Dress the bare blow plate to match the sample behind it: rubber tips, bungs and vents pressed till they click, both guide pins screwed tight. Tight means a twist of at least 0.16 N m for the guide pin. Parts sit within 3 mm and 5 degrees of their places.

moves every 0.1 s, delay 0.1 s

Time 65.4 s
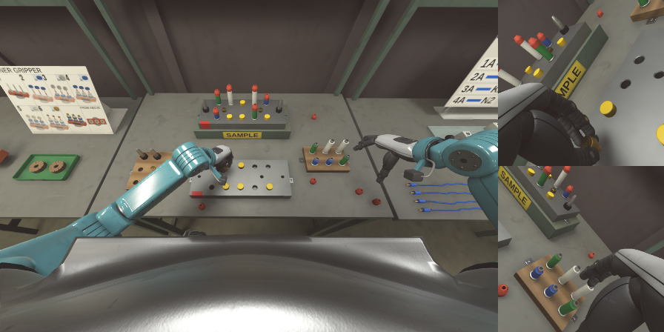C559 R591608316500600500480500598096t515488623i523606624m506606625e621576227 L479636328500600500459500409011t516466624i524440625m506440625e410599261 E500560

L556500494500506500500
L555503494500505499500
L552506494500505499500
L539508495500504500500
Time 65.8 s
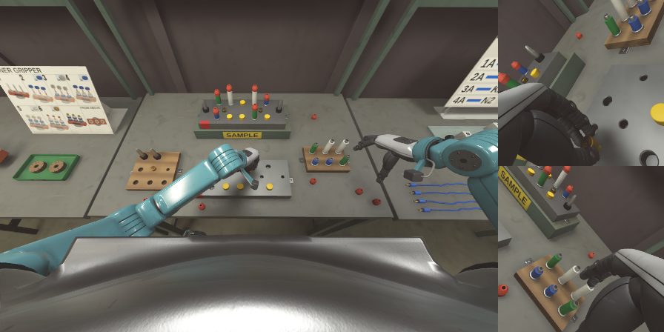C559 R591608316500600500480500598096t515488623i523606624m506606625e621576227 L503637325500600500452500412011t516466624i524440625m506440625e427602267 E500560

L525510497500503500500
L512507499
hold
hold
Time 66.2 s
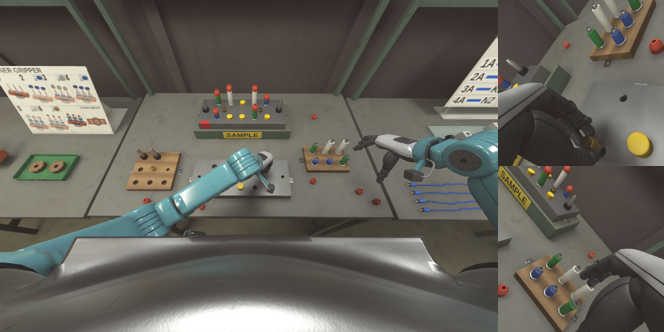C559 R591608316500600500480500598096t515488623i523606624m506606625e621576227 L512640324500600500449500414011t516466624i524440625m506440625e437602268 E500560

hold
L499504499501500500500
L499508499502500500500
L499509499502500500500
L499509500
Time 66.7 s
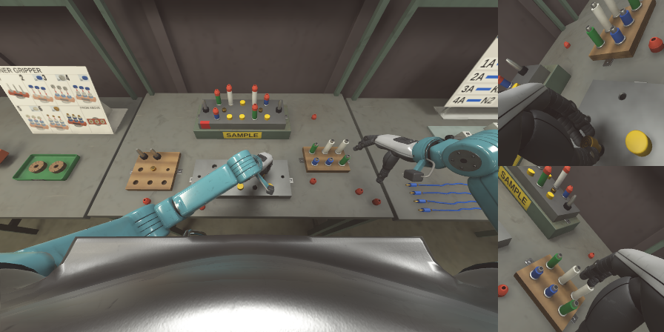C559 R591608316500600500480500598096t515488623i523606624m506606625e621576227 L512641324500600501449501414011t516466624i524440625m506440625e436603267 E500560

L499508500
L500508500
L500505500
L500503500
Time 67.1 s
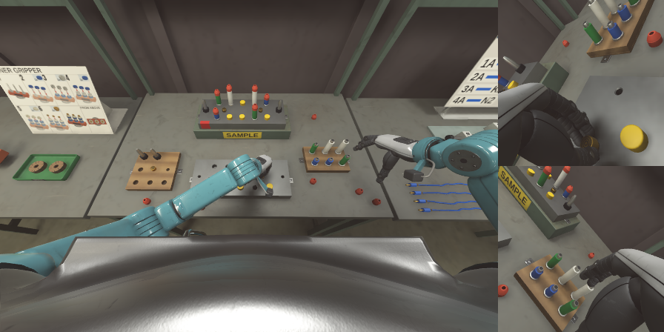C559 R591608316500600500480500598096t515488623i523606624m506606625e621576227 L512645324500600502449502414011t516466624i524440625m506440625e436603266 E500560

hold
hold
L500502500t500488496i498506498m500506497
Lt500496499i499502499m500502499
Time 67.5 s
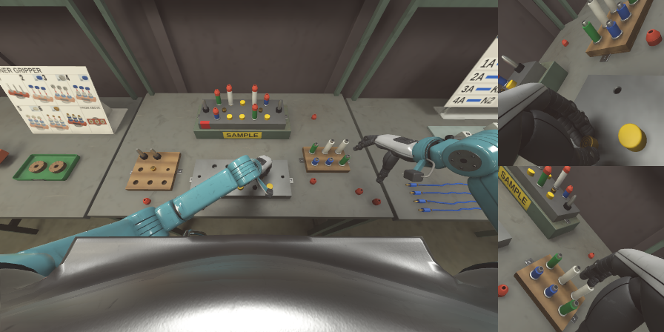C559 R591608316500600500480500598096t515488623i523606624m506606625e621576227 L512645324500600502449502414011t516466624i524440625m506440625e436603266 E500560

Lt500501500i500499500m500499500
L500501500t500501500i501499500m500499500
L500495500499500500500t500502500i500498500m500498500
L501488502498500500500t500502500i500498500m500498500
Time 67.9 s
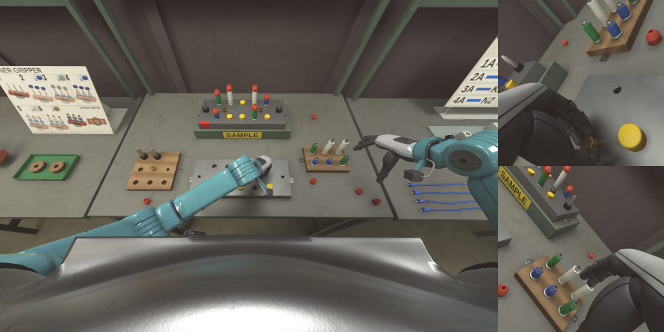C559 R591608316500600500480500598096t515488623i523606624m506606625e621576227 L512645324500600502449502414015t515468624i525439625m506438625e436603266 E500560

L506489510t500503500i500497500m500497500
L510497516i500497500m500497500
L508504513t500502500i500497500m500497500
L503508505t500502500
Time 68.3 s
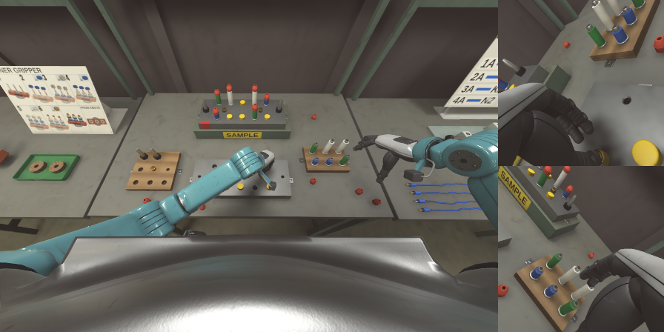C559 R591608316500600500480500598096t515488623i523606624m506606625e621576227 L514642328500600500449500414022t515472624i524435625m506435625e439602269 E500560

L499511501500500500500
L498513500t500498500
L498508500
L498504500t501496500
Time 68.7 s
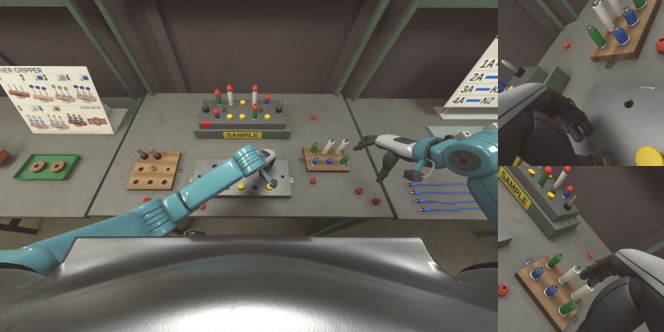C559 R591608316500600500480500598096t515488623i523606624m506606625e621577227 L515643330500600500449500414026t514475624i524434625m506434625e441601271 E500560

L498501500
L499499500t501496500
hold
Lt500499500
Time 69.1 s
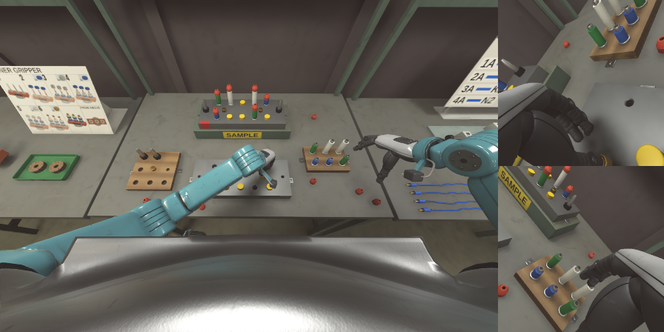C559 R591608316500600500480500598096t515488623i523606624m506606625e621576227 L515642329500600500449500414023t516472624i524434625m506434625e440601270 E500560

Lt500501500
Lt499502500
hold
L498496500t500507500i499494500m500494500e495498504
L494489500500501500500t500507500i499493500m500493500e492497505
L483486501500502500500t500506500
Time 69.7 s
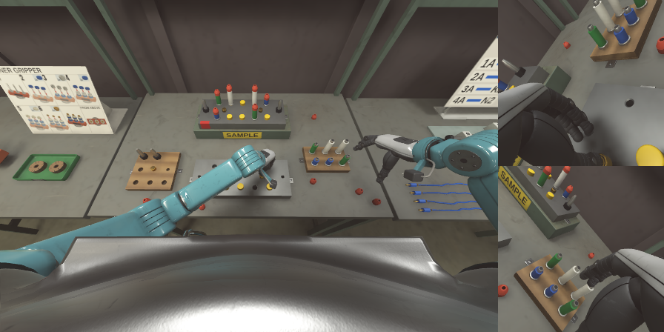C559 R591608316500600500480500598096t515488623i523606624m506606625e621576227 L514642329500600500449500414027t515474624i524432625m506432625e439601271 E500560

L467487502500503500500
L455491502500504500500
L449495503499505500500
L447499503499505500500
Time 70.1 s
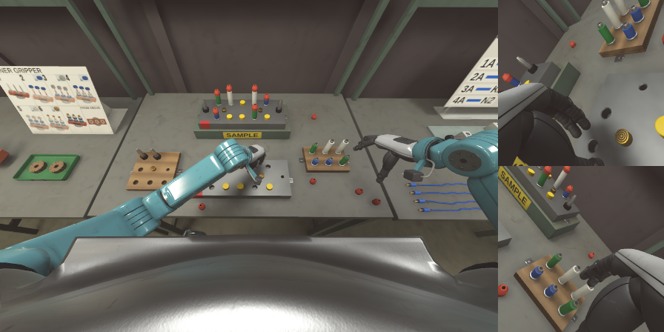C559 R591608316500600500480500598096t515488623i523606624m506606625e621577227 L502637330500600501446501416038t515480624i523427625m506427625e428600271 E500560

L447501503500504500500
L447503503500504500500
L447504503500504500500
L447504503499504500500
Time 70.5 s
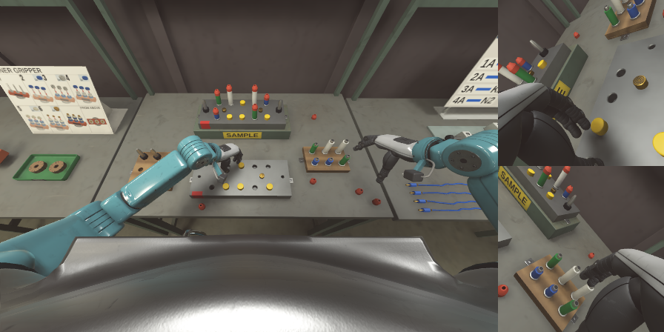C559 R591608316500600500480500598096t515488623i523606624m506606625e621577227 L480637331500600501440501420038t515480624i523427625m506427625e409596267 E500560

L447504503500505500500
L447504503500505500500
L447504503500504500500
L447504503499504500500
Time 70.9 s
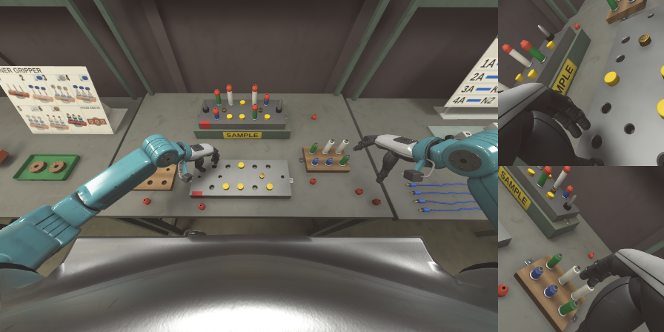C559 R591608316500600500480500598096t515488623i523606624m506606625e621577227 L457638332500600501435501424038t515480624i523427625m506427625e392588261 E500560

L447504503499504500500
L447504503500504501500
L447504503500504501500
L447504503500505500500
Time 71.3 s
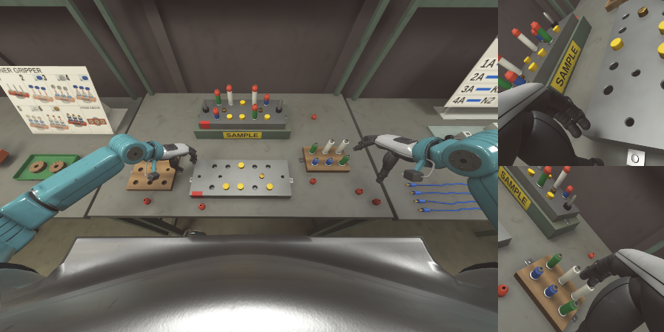C559 R591608316500600500480500598096t515488623i523606624m506606625e621577227 L435640333500600500430500428038t515480624i523427625m506427625e381578257 E500560

L447504503500505500500
L448506503500504500500
L450506503500504500500
L458506502500504500500
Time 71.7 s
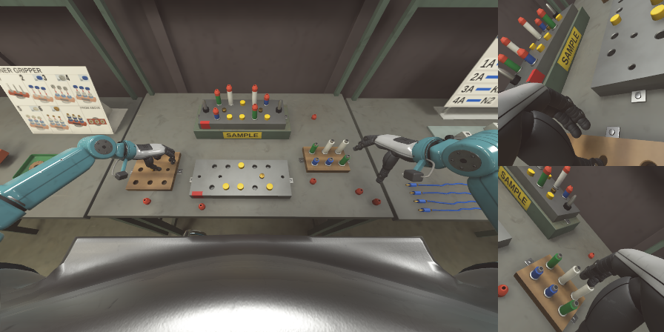C559 R591608316500600500480500598096t515488623i523606624m506606625e621577227 L413642335500600500426500433038t515480624i523427625m506427625e376572255 E500560

L469507501500503500500
L482506501500502501500
L493503501500501501500
hold
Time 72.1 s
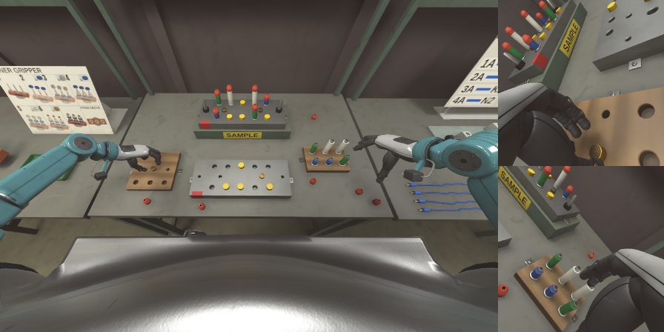C559 R591608316500600500480500598096t515488623i523606624m506606625e621577227 L399644336500600500423501436038t515480624i523427625m506427625e376572256 E500560

L500500500
hold
L500501500t500497500i500502500m500502500
L500506500t500491500i500507500m500508500
L500512500t500488500i500511500m500511500
